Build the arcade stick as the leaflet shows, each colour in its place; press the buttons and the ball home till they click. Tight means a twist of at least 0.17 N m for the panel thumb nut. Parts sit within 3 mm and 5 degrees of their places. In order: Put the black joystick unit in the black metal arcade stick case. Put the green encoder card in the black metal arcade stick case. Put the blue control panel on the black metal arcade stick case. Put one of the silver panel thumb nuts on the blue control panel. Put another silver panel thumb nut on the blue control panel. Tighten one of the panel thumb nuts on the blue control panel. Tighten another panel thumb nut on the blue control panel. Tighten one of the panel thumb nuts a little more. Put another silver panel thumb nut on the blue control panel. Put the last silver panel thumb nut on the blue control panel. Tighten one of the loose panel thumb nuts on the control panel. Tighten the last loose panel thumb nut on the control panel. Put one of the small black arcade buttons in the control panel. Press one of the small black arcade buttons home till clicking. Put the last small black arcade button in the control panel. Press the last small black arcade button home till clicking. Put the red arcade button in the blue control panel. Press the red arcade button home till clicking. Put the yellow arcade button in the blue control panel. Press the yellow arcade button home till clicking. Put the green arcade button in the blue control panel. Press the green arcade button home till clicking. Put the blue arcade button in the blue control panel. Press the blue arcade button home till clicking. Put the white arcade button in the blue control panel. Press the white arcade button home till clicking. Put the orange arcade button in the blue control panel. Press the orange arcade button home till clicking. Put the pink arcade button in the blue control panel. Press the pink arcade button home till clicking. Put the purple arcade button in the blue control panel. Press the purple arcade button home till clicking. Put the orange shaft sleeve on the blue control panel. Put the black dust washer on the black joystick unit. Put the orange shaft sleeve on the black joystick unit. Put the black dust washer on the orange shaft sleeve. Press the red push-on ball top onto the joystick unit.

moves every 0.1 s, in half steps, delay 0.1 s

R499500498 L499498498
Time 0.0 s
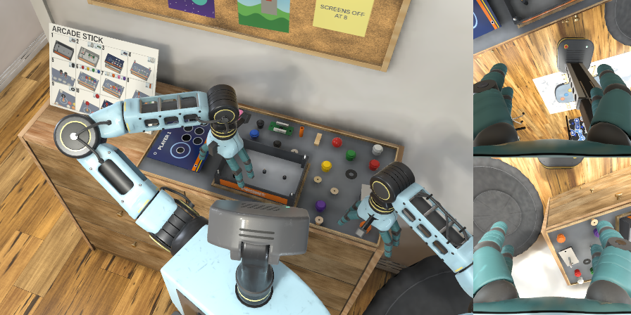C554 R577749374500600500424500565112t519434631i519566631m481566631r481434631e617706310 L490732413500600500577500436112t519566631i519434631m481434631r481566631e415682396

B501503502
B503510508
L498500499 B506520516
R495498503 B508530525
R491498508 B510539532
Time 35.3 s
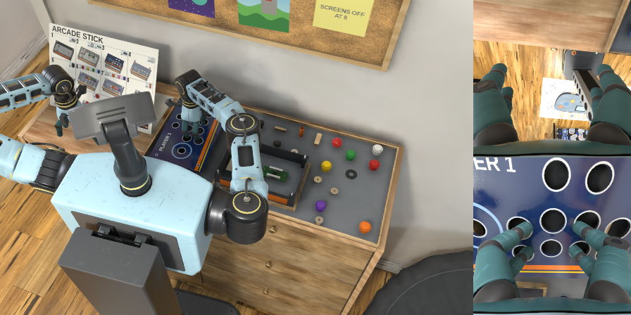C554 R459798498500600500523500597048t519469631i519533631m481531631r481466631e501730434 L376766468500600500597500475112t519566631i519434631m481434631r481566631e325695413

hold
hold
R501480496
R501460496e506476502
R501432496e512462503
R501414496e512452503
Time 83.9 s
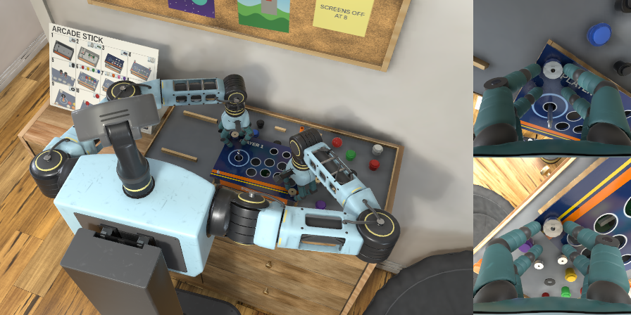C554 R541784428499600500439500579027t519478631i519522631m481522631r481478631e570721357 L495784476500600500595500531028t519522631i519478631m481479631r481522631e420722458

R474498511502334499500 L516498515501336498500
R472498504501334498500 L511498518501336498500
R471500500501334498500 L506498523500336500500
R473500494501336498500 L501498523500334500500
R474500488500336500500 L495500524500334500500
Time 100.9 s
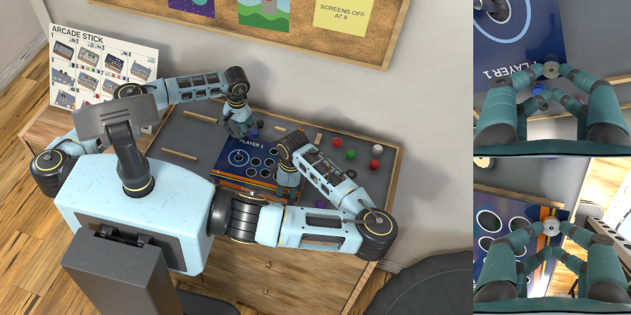C554 R532784426499600500476500403017t518483631i519516631m481505626r481495627e571724360 L497784484500600500422500562017t519516630i519483631m481495627r481506627e425722455

R516498515501664498500 L504498472500658500500t499482492i500530485m500516491r500484491
R520498510500664500500 L500498471502658501500m500515491r500485491
R524496505500664500500 L494498471502658501500t500483493i500529486r500485492
R525496499500664500500i500468482 L490498472502658501500m500514492
R524496495500664500500 L483496474500658500500
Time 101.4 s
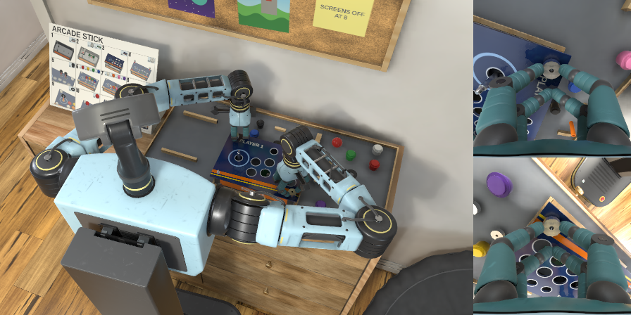C554 R536784430500600500403500475017t518483631i519516631m481505626r481495627e571725361 L498784480500600500514500599017t518516631i519483631m481495627r481506627e425722455

R522496488500664500500 L478496477500658500500
R520496483500662500500 L475498480500658500500
R517496478500662500500 L471498485500658500500i500527487r500486493
R512496474500662500500 L469498491500658500500m500513493
R508496473498664499500t501521491i500468482m500482490r500517490 L470498495500658500500r500487493
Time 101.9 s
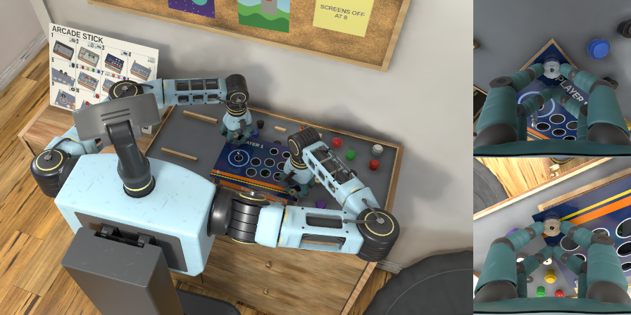C554 R540784428499600501432499573016t518484631i519516631m481505626r481495627e570722358 L496784476500600500593500537017t519516631i519483631m481495627r481506628e421722458

R502496471500664500500 L468498501500658500500t500483493i500526488
R496496470500664500500 L471498506500658500500m500512493
R490496472500662500500 L474496511500658500500
R487496473499654502500t500520491i500469483m500484490r500516490 L477496514502650501500
R487496481499614502500 L482498511500612500500
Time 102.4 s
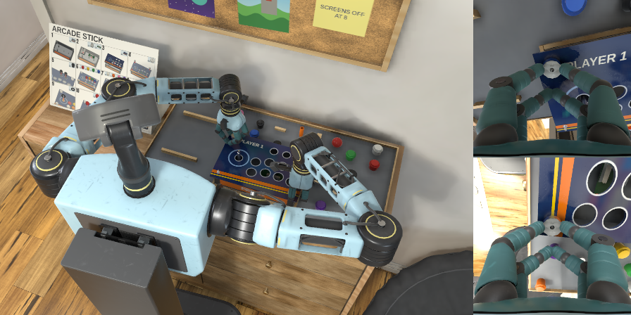C554 R542784424500600501533499595017t519484631i519517631m481505627r481495627e570717353 L491784477500600500579500438017t519516631i519483631m481495628r481506628e416722460

R491496487499570502500
hold
L494496498500510500500
hold
Rt500519492i500470484m500484491r500516491
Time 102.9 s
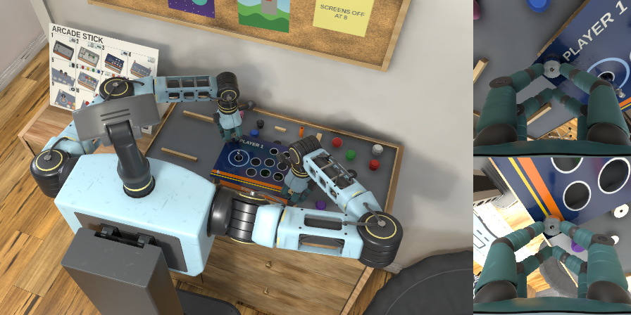C554 R540784422500600500575500567017t518484631i519517631m481505627r481495627e569715352 L490784479500600500540500408017t520516631i519483631m481495628r481506628e415722461

hold
R497496497500502500500 L494498498500502500500
R493496494500520500500 L493498502502524499500
R492496493500540500500m500485491 L492498506502550499500
R488496492500558500500r500515491 L491496510502572499500
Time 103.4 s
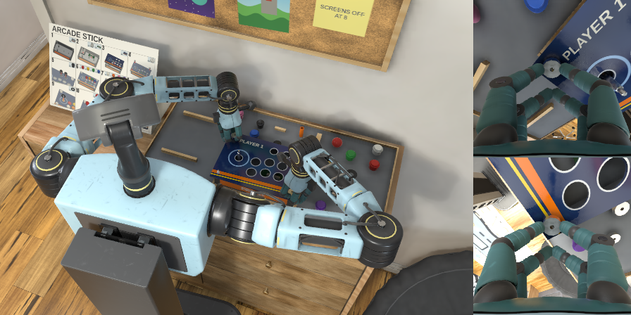C554 R540784421500600500578500563017t518484631i519517631m481505627r481495627e569715352 L489784479500600500534500406017t519516631i519483631m481495628r481506628e415722461

R488496492500568500500 L493496510500584500500
R486496492500572500500 L494496513500588500500
R485496494500574500500 L497496512500588500500
R485496495500574500500 L499496512500588500500
R485496495500570500500 L499496510500584500500
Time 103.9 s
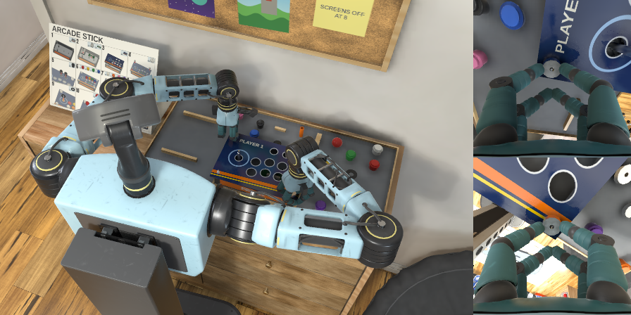C554 R538784420500600500597500523017t518484631i519516631m481505627r481495627e569715352 L489784481500600500480500402017t520516631i519483632m481495628r481506628e415722461

R488496497500552500500 L500498508500564500500t499484493i501526488r500488493
hold
Lt499484494i501526489m500511494r500488494
Li501526488m500512494
Li501526487m500512493r500487493
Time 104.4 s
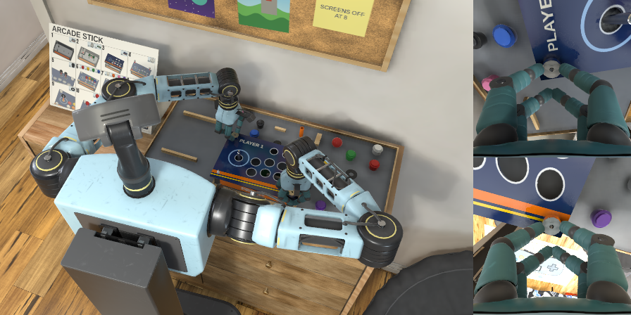C554 R537784420500600500600500497017t517483631i519516631m481505627r481495627e570716352 L490784483500600500449500414017t519516631i519483632m481495628r481506628e416722460

Li501526488
Lt499488495i501520492m500509495r500491495
Lt500496499i500507498m500503499r500497499
Lt500501500i500499500m500499500r500501500
Lt500503500i500497500m500497500r500503500
Lt500505500i500495500m500495500r500505500
L497498497t500506500i500495500m500489502r500510502
Lt500503500i500498499m500488502r500511502
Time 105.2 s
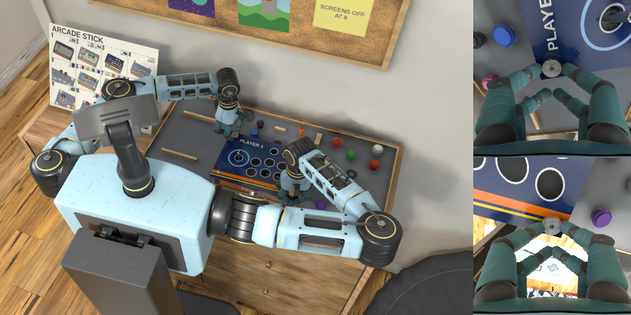C554 R537784420500600500600500496017t517483631i519517631m481505627r481495627e570716352 L490784483500600500449500414026t519520631i519478632m481491628r481510628e416722460

Lm500490502r500509502
L495498494500494500500m500494502r500506502
Rt501518493i499470484m500485492r500515492 L495498490500458500500t499499500i500501500m500496501
Ri499470484 L492498485500416500500r500502501
Ri499470484 L492498479501382498500
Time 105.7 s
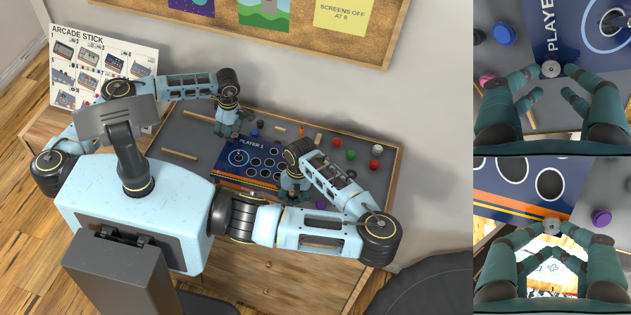C554 R537784420500600500600500496017t517483631i519516631m481505627r481495627e570716352 L489784482500600500457500410028t519522631i519478631m481479631r481521631e416722460

Ri498470484 L494498477501364498500r500501500
Ri498471484m500486492r500514492 L499498477500358500500
Ri498471484 L503498476500356500500
Ri498471485 L507498477500356500500
Rt502517493i498472485m500487493 L511498478500356500500
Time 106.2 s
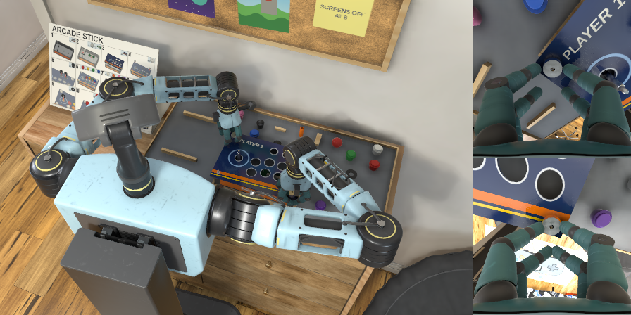C554 R537784420500600500600500496017t517483631i519516631m481505627r481495627e570716352 L490784479500600500543500410028t518522631i519478631m481478631r481522631e415722461

Ri498472485r500513493 L514498481500356500500
Ri498472485 L515498486499354498500
Ri498472485 L517498491501354498500
Ri498472485 L519498493501362498500t500495500i500505500m500504500r500495500
Ri498472485 L514498496500398500500
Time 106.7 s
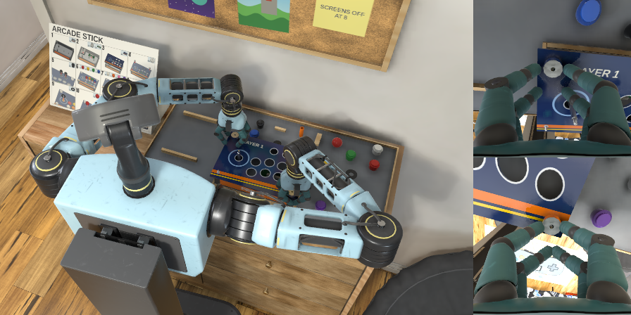C554 R537784420500600500600500496017t518483631i519516631m481505627r481495627e570716352 L493784476500600500599500484027t518522631i519478631m481478631r481522631e417722459

Ri498472485 L505500497500440500500t500495500i500506500m500504500r500495500
Ri498472485 Lt500501500i500506500m500504500r500495500
Ri498472485 L496498499i500501500m500504501r500495500
Ri498472485 Lm500504500
Ri498472485 Lt500493498i500508497m500505498r500494498
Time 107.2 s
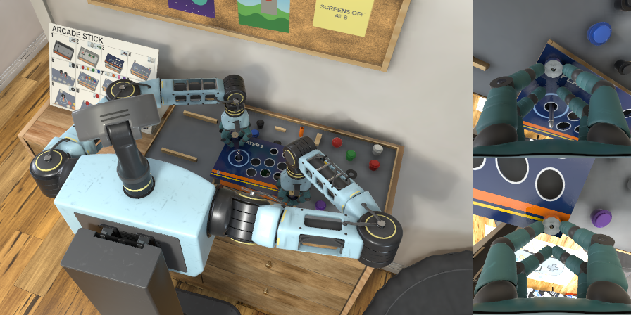C554 R537784420500600500600500496017t518483631i519516631m481505627r481495627e570716352 L494784476500600500598500519021t518521632i519483632m481484631r481514631e419722458

Ri498472485 Lt500485494i500521491m500516492r500484492
Ri498472485 Lt500479491i500531484m500525486r500475485
Ri498472485 Lt500478491i500532482m500523487r500477486
Ri498472485 L495498496500504500500i500532482
Ri498472485 L492498498500524500500i500532482
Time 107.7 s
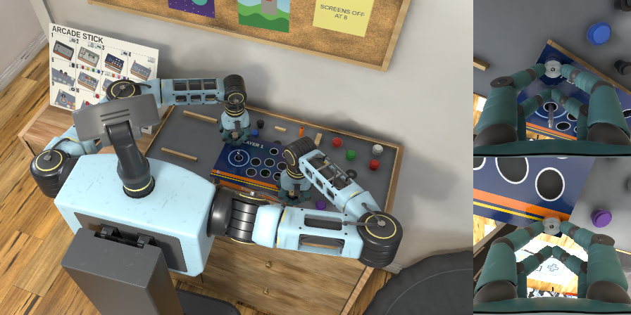C554 R537784420500600500600500496017t518483631i519516631m481505627r481495627e570716352 L495784476500600500598500519017t518517630i519484631m481494627r481504627e420722458

Ri498472485 L488498497500548500500
Ri498472485 L484498497501570498500t500479491
Ri498472485 L482498499501580498500
Ri498472485 L482498499500584500500
Ri498472485 L483498501500584500500
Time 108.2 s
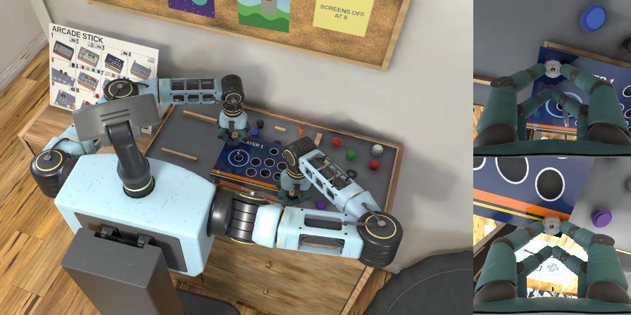C554 R537784420500600500600500496017t518483631i519516631m481505627r481495627e570716352 L493784476500600500599500484017t518517631i519484631m481494627r481504627e418722459

Ri498472485 L482498503500584500500
Ri498472485 L484498504500580500500
Ri498472485 L487498502500560500500
Ri498471485
Ri498471485
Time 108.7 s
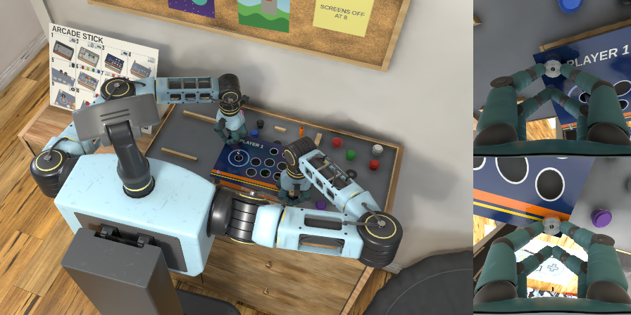C554 R537784420500600500600500496017t518483631i519516631m481505627r481495627e570716352 L491784477500600500579500439017t519517631i519484631m481494627r481504627e416722460

Ri498472485
Ri498472485
Ri498472485
Ri498471485 L497498497500504500500
Ri498471485 L494498500500522500500
Ri498471485 L491498502501542498500
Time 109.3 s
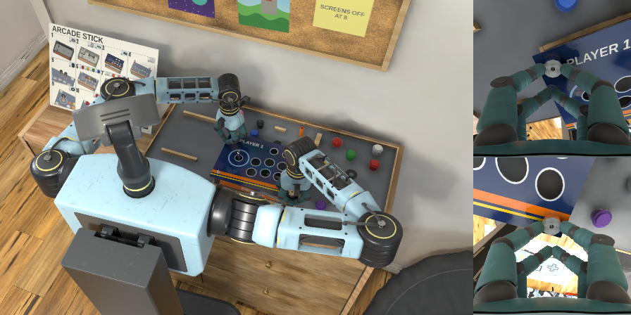C554 R537784420500600500600500496017t518483631i519516631m481505627r481495627e570716352 L491784477500600500576500435017t519517631i519484631m481494627r481504627e415722460

Ri498471485 L491498503501558498500
Ri498471485 L490498505501562498500
Ri498471485 L491498503500548500500
Ri498471485 L494498500
Ri498471485
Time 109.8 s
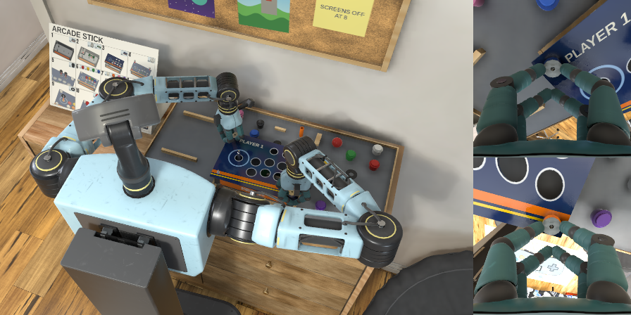C554 R537784420500600500600500496017t518483631i519516631m481505627r481495627e570716352 L490784478500600500551500414017t519517631i519484631m481494627r481504627e414722461

Ri498472485
Ri498471485 Li501532482
Ri498471485 Li501532482
Ri498471485 L497498497500506500500i501533482
Ri498471485 L496498501500528500500i502533482
Ri498471485 L493498504500550500500i502533481
Ri498471485 L493498504501550498500i502533481
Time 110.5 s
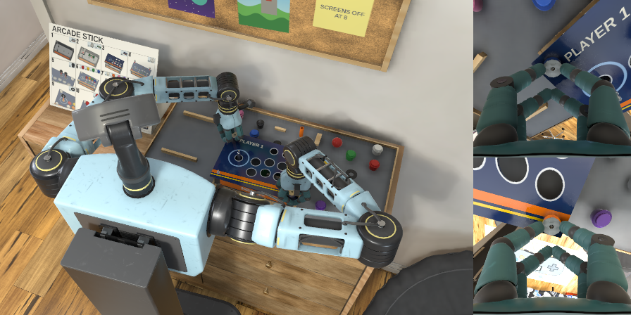C554 R537784420500600500600500496017t518483631i519516631m481505627r481495627e570716352 L489784478500600500546500411017t519517631i519484631m481494627r481504627e415722461

Ri498471485 Li502533481
Ri498471485 Li502533481
Ri498471485 L497498497i502533481
Ri498471485 Li502533481
Ri498471485 Li502533481
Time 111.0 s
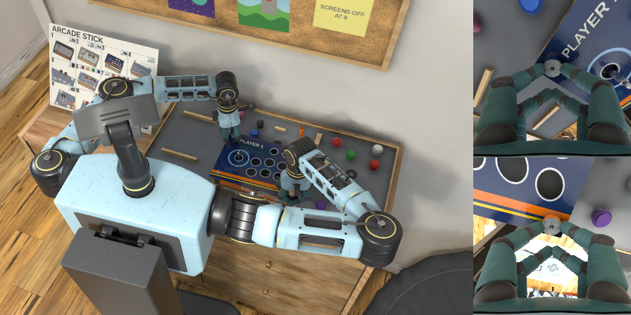C554 R537784420500600500600500496017t518483631i519516631m481505627r481495627e570716352 L489784479500600500527500404017t520517631i519484631m481494627r481504627e414722461

Rt500513496i498478490m500490495r500510495 Lt499484494i502526487m500514492r500486492
Rt500504498i499492497m500497498r500504498 Lt500495499i501509497m500505498r500495498
Rt500499500i500501500m500501500r500499500 Lt500501500i500499500m500499500r500501500
Rt501497500i500503500m500503500r500497500 Lt500503500i500497500m500497500r500503500
Rt500495500i500505500m500504500r500495500 Lt500505500i500496500m500495500r500505500
Rt500494500i500505500m500510502r500489502 Lt499506500i500495499m500490502r500511502
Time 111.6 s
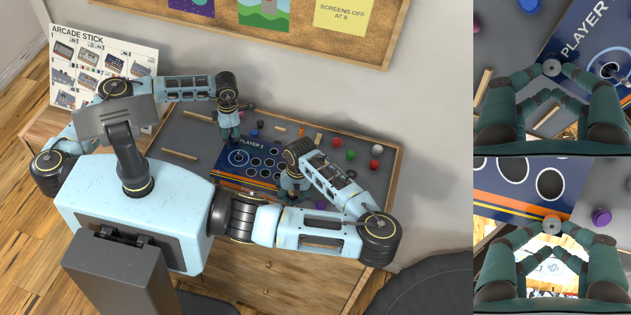C554 R537784420500600500600500496023t518481631i519520632m481508627r481492627e569716352 L489784479501600500526500403023t520520631i519480632m481491627r481507627e414722461

Rt500497500m500511503r500488503 Lt499502500m500489503r500512503
Ri500501500m500510503r500490503 Li500498499m500491503r500511503
Rt500501500m500507502r500494502 Lm500494502r500507502
Rr500496501 Li500501500m500496501r500505501
Rm500503501
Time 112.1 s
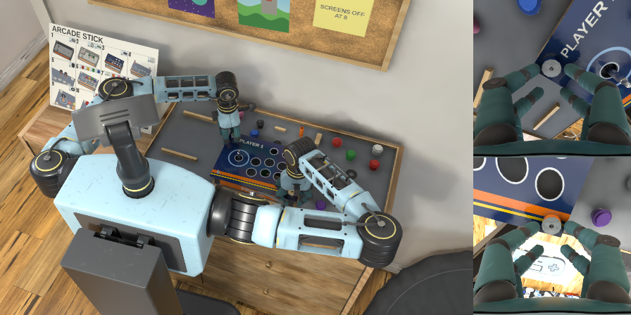C554 R537784420500600500600500496030t518477631i519523632m481521631r481479631e569716352 L489784479501600500526500403030t519523631i519477631m481479631r481521631e414722461

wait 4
L496498499
hold
hold
R496482499t500498500i500502499m500503500r500497500 L494482498t500502500i500497500m500497500r500503500
R498464499501498498500t500496500i500504499m500505500r500495500 L492466500
R510444509499484498500 L472446502i500498500
R523436521495466494500 L447438509
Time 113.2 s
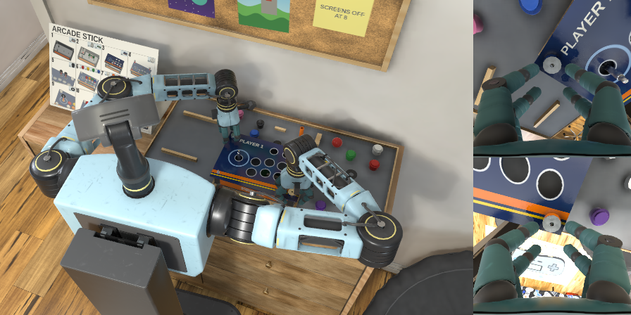C554 R537781420500600500600500496034t518475631i519525631m481525631r481475631e569715352 L489781479501600500526500403033t519524631i519475631m481476631r481525631e414721461

R539450538492442493500i500501500 L416444517
R550472550488426490500 L391458524
R558492557484414489500e509558567 L375470528499500502500
R562504558485410487500e502554570 L366476529
R564506558485406487500 L364478529
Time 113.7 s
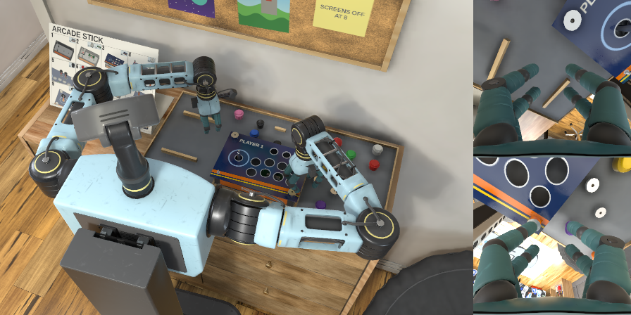C554 R546774428505600495593497536037t518473631i519527631m481527631r481473631e571722359 L472772483501600501526500403033t519525631i519475631m481475631r481525631e399716465

R564508558485406487500 L362478528
R564508558485406487500 L362480528
R562514558486408485500 L362480528
R558536552487414488500 L364480529
R551558546489426488500 L371482527
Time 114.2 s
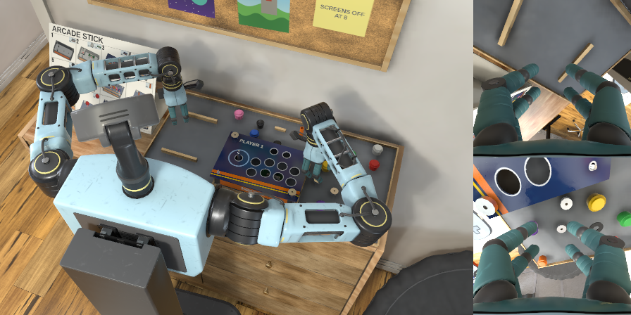C554 R558776440517598492555498583037t518473631i519527631m481527631r481473631e570729370 L447768489501600501526500403033t519525631i519475631m481475631r481525631e375715465

R535570531492448491500 L391484522
R518566516 L416488515
R507548504 L447492509
hold
hold
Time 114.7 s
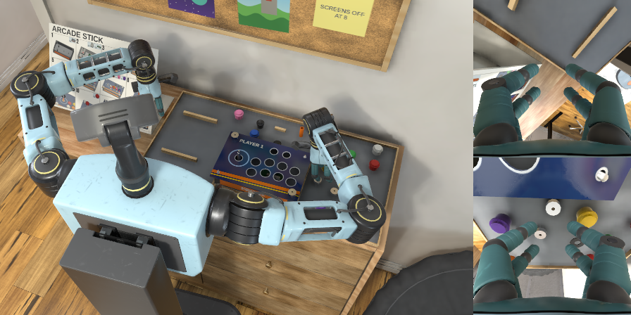C554 R564787445523597493530500595037t518473631i519527631m481527631r481473631e569734374 L429766493501600500526500403033t519525631i519475631m481475631r481525631e360715460

hold
hold
hold
R498510501
R498522501
R498540501
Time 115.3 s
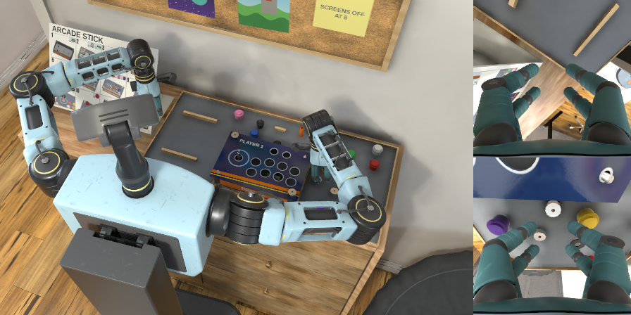C554 R564788445523597493530500595037t518473631i519527631m481527631r481473631e569734374 L428766493500600500526500403033t519525631i519475631m481475631r481525631e359715459

R498550499
R498548499
R500538500
R499524498
R499512498
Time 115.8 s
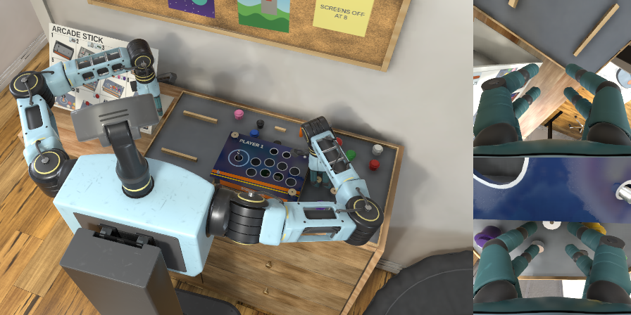C554 R564797446523597493530500595037t518473631i519527631m481527631r481473631e568737375 L429766493500600500526500403033t519525631i519475631m481475631r481525631e359715459

hold
Rt500506500i500495500m500493500r500506500
Rt500512500i500489500m500487500r500512500
Rt500512500i500489500m500487500r500512500
Rt500506500i500490500m500494500r500507500
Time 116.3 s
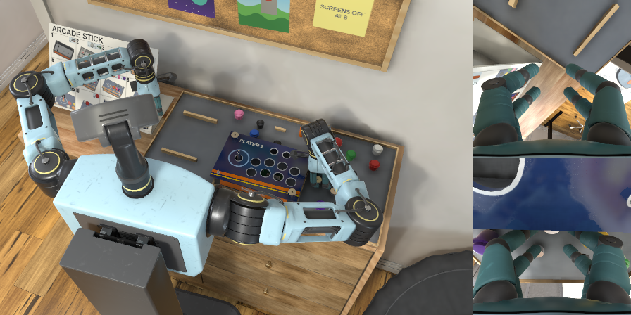C554 R564798445523597493530500595028t518479631i519523631m481522631r481478631e568737375 L428766493500600500526500403033t519525631i519475631m481475631r481525631e359715459

Rt500501500i500501500m500496500r500505500
Rt500505498i500495498m500496498r500503499
Rt500508497i500490496m500491496r500507497
Rt500510496i500485495m500488495r500510495
hold
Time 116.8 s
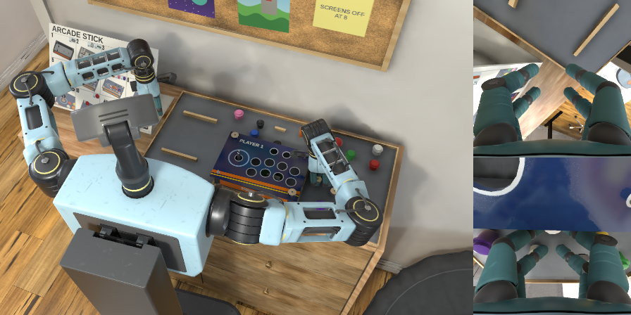C554 R564798445523597493530500595019t518484631i519519631m481512630r481487630e568737375 L428766493500600500526500403033t519525631i519475631m481475631r481525631e359715459

Ri500485495
Rr500504499
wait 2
R499482498
R499462498
R499436498
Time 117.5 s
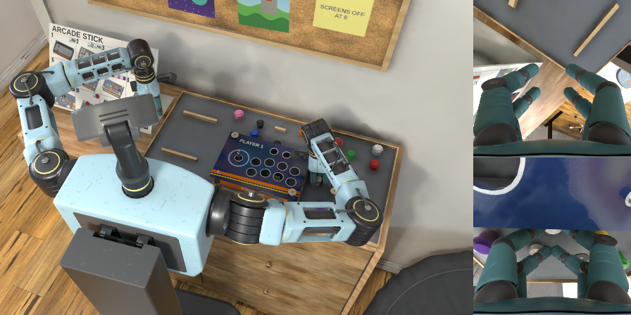C554 R564797445523597493530500595018t518485631i519519631m481506628r481493628e568737374 L428766493500600500526500403033t519525631i519475631m481475631r481525631e359715459

R497418497
R492404498500498500500
R484402499500496500500
R454416501500484500500
R420436502498472499500
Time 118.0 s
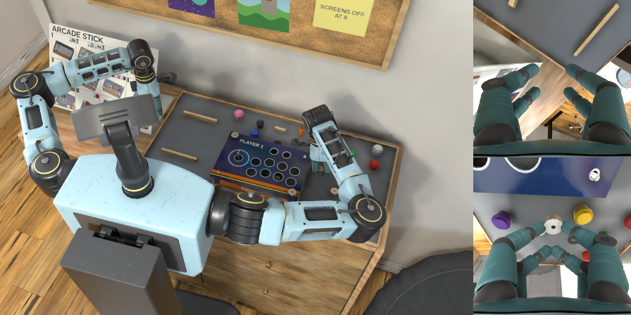C554 R563781445523597494529499596018t518485631i519519631m481506628r481493628e569733374 L428766493500600500526500403033t519525631i519475631m481475631r481525631e359715459

R389458503498460499500
R368476501498454499500e487512550
R360486502500450500500e488502555
R356490501500448500500e485492564
R356492501499448502500e482480574
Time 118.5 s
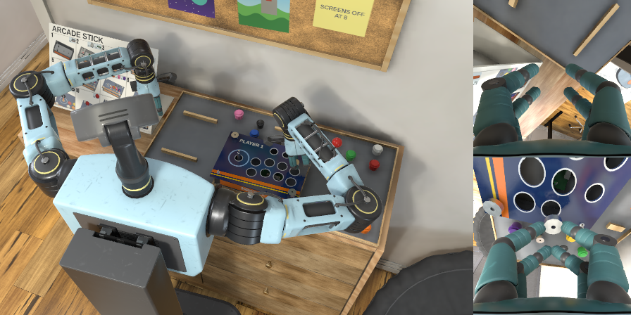C554 R542774446525597500502499600018t518485631i519519631m481506628r481493628e568734381 L428766493500600500526500403033t519525631i519475631m481475631r481525631e359715459

R356492501499448502500e478472581
R356492501499448502500e469464591
R356492501499448502500e464460594
R356494501499448502500e452452600
R356494501500448500500e443458602
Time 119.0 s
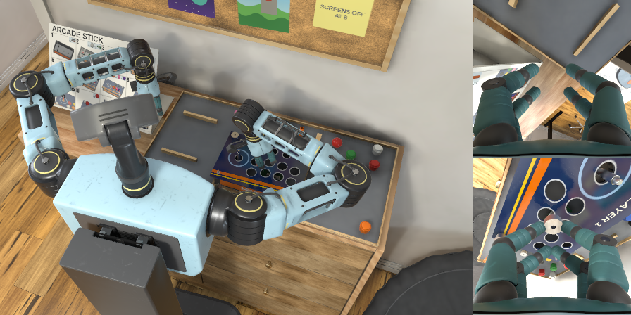C554 R515773448523597508468500595018t518485631i519519631m481506628r481493628e564729396 L428766493500600500526500403033t519525631i519475631m481475631r481525631e359714459

R358494500500450500500e431468601
R364492502499450502500e427466593
R385494500498458501500e434470576
R413496499499468502500e448474556
R444498498499480502500e465486534 Le504496501
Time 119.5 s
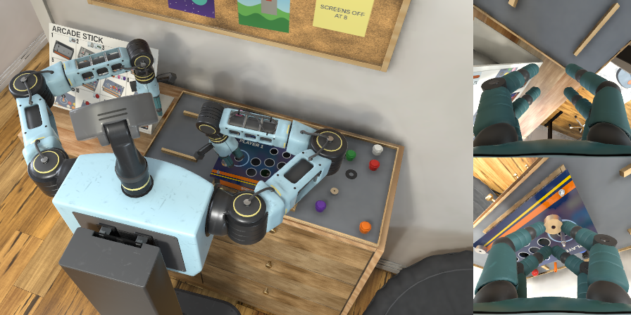C554 R489772448520597515440500580018t518485631i519519631m481506628r481493628e552722414 L428766493500600500526500403033t519525631i519475631m481475631r481525631e359714459

hold
hold
hold
hold
hold
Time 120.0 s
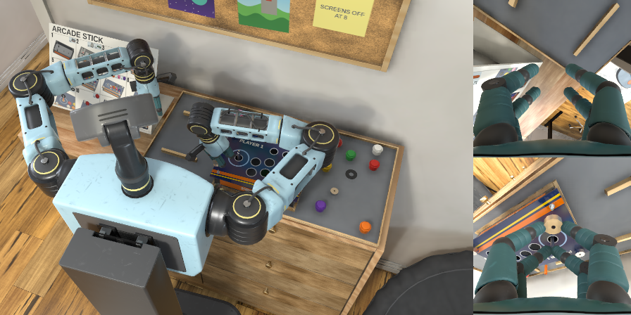C554 R484772448519597516435500576018t518485631i519519631m481506628r481493628e547720419 L428766493500600500526500403033t519525631i519475631m481475631r481525631e359714459

hold
hold
hold
R503498497
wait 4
R502502499
R502504499
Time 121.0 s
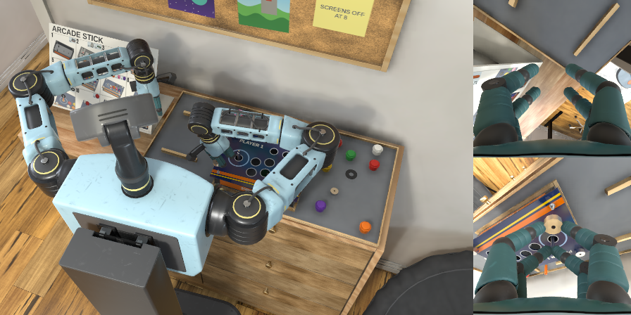C554 R484772448519597516435500576018t518485631i519519631m481506628r481493628e548720418 L428766493500600500526500403033t519525631i519475631m481475631r481525631e359714459

R503518497
R501532496
R501542496
R501542496
R501536498
